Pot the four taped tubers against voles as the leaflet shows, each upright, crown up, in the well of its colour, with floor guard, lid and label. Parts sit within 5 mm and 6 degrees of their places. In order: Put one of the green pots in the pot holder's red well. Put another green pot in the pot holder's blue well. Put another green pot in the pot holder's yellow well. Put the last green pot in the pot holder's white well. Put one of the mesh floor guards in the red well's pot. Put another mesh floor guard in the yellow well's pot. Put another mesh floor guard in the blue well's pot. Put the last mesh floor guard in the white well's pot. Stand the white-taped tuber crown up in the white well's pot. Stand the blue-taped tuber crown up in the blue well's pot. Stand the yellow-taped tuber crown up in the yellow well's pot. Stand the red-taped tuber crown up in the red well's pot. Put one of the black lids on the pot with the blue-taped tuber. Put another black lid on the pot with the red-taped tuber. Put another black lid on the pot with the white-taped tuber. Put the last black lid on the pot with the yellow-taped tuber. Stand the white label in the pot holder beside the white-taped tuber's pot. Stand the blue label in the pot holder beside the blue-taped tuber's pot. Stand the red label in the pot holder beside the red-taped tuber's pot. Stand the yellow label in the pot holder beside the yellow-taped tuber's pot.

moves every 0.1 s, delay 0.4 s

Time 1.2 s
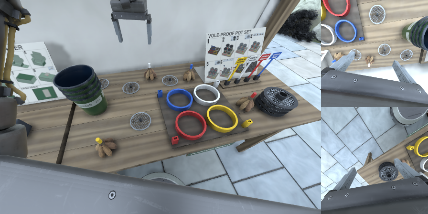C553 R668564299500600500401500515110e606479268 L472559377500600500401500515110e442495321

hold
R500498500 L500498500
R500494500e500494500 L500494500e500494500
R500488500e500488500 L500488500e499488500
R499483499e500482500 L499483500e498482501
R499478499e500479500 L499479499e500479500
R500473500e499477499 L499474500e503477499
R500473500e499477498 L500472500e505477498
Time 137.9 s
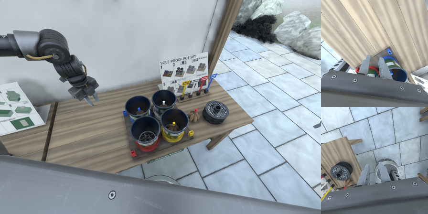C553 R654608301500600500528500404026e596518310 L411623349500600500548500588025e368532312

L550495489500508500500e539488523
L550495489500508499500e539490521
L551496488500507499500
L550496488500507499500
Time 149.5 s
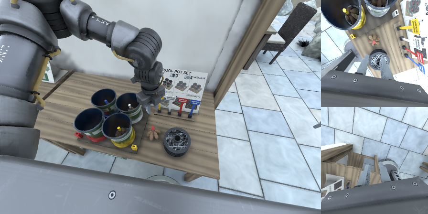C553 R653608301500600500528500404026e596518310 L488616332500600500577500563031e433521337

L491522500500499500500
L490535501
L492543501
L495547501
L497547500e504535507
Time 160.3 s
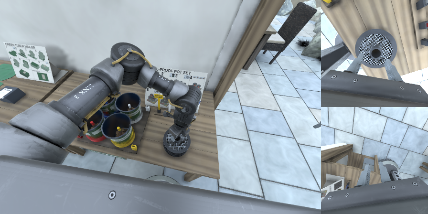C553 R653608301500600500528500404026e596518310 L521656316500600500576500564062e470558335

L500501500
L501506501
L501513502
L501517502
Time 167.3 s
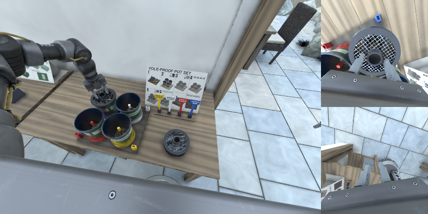C553 R653608301500600500528500404026e596518310 L404641380500600500577500564056e384545328

L551500473e515496508
L550504473e520499511
L550507473
L550508473
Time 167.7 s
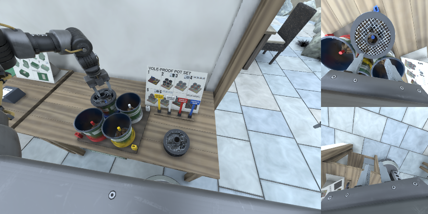C553 R653608301500600500528500404026e596518310 L416630374500600500576500564062e384538327

L551509473
L550510473
L550511473
L550510473e541505513
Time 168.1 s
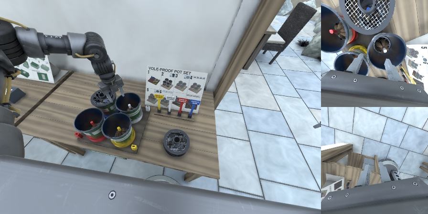C553 R653608301500600500528500404026e596518310 L438631362500600500576500564062e391538331

L550510473
L548510474
L549511473
L549511474
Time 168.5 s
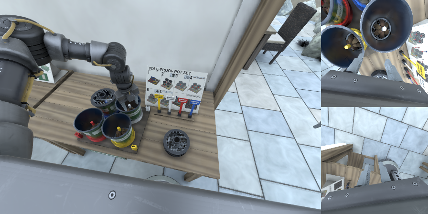C553 R653608301500600500528500404026e596518310 L459635351500600500576500564062e405541337

L549513474
L549514474
L549516473e553513496
L547518474
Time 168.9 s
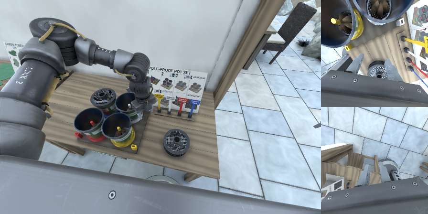C553 R653608301500600500528500404026e596518310 L480639339500600500576500564062e425545342

L546521476
L542528477
L536532480
L524532487
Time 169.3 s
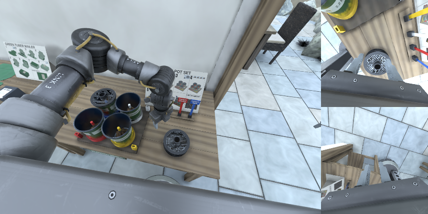C553 R653608301500600500528500404026e596518310 L501646328500600500576500564062e448551341

L511527494
L503517498
hold
hold
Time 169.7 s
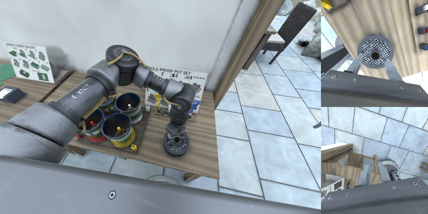C553 R653609301500600500528500404026e596518310 L519658318500600500577501564062e467562336

L500500500
hold
L500505500
L499512500
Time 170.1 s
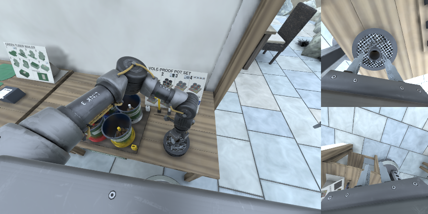C553 R653608301500600500528500404026e596518310 L522665317500600500577500564062e471568333

L499516500
L500517500
L500515500
L500511500500500500466
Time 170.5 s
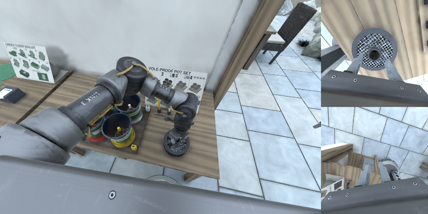C553 R653609301500600500528500404026e596518310 L522666317500600500577500564062e471568333

L499506500
L499503499
hold
hold
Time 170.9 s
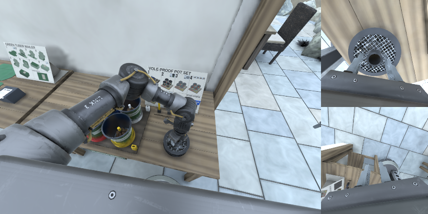C553 R653609301500600500528500404026e596518310 L522673317500600500577500564062e472573332

L500488500e500487503
L498474500
L489461502
L479456503
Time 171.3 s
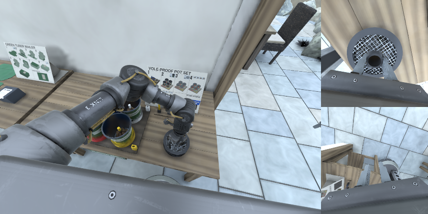C553 R653609301500600500528500404026e596518310 L522675317500600500576500564043e472575332

L467459505500500500500
L458464507
L453471508
L451475509e451477510
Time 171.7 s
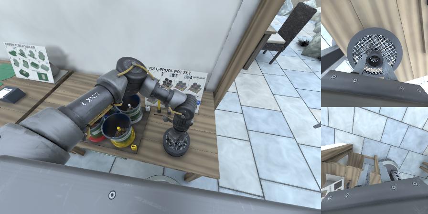C553 R653608301500600500528500404026e596518310 L520665317500600500576500564043e469567334

L449479509e449477507
L447481508
L447483508
L447485509
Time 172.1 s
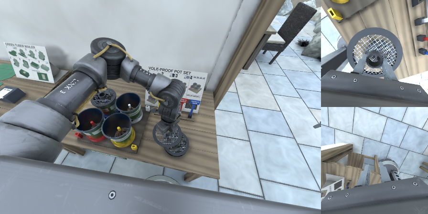C553 R653608301500600500528500404026e596518310 L504649320501600501577499564043e453555340

L446486510
L446487509
L445488508
L446488508e442488479
